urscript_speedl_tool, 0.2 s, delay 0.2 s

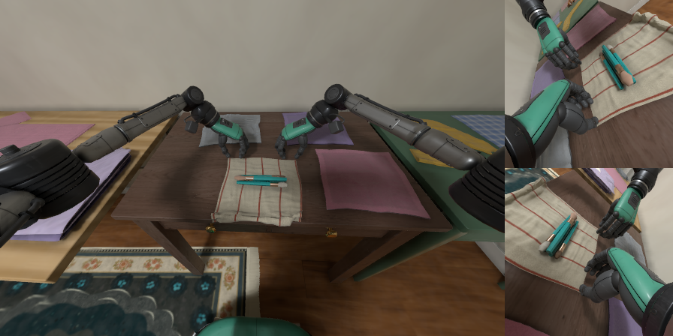R 119 389 440, 2 100 1, -99 2 14, 28, tips 15 25 124, 21 68 125, 4 69 125, -12 69 122, -27 72 109. L -77 391 455, -1 100 1, -100 -1 -2, 29, tips 15 -25 125, 21 -69 126, 4 -69 126, -12 -69 122, -28 -71 109. Base. Head 3 32. Camera 1195, -2 71 70, 100 3 0

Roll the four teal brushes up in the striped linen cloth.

speedl(in_tool([-0.002, 0.002, 0.033, -0.09, 0.01, 0.01]), a=5) # right
rq_move(180) # right
set_thumb([0.000, 0.000, 0.000]) # right
set_index([0.000, 0.000, 0.000]) # right
set_middle([0.000, 0.000, 0.000]) # right
set_ring([0.000, 0.000, 0.000]) # right
set_little([0.000, 0.000, 0.000]) # right
speedl(in_tool([-0.011, 0.001, 0.032, 0.09, 0.00, 0.00]), a=5) # left
rq_move(179) # left
set_thumb([0.000, 0.000, 0.000]) # left
set_index([0.000, 0.000, 0.000]) # left
set_middle([0.000, 0.000, 0.000]) # left
set_ring([0.000, 0.000, 0.000]) # left
set_little([0.000, 0.000, 0.000]) # left
set_base([0.000, 0.000, 0.00])
set_head([0.00, 0.00])
